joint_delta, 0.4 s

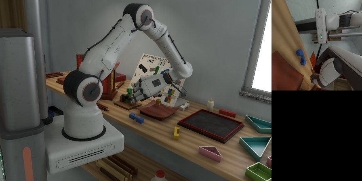R joints -5 38 97 -7 117 109, 463 201 101, -14 71 -69, -99 -16 3, 27, tips 21 32 177, 21 100 179, 9 62 105, -14 57 93, -31 56 84. Torso joints 488. Base. Camera -270 -795 585, 55 77 -33, 82 -57 5

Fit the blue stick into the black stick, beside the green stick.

R579494556471484441499t500500500i500499500m500500501r500500501l501500499 B500500500
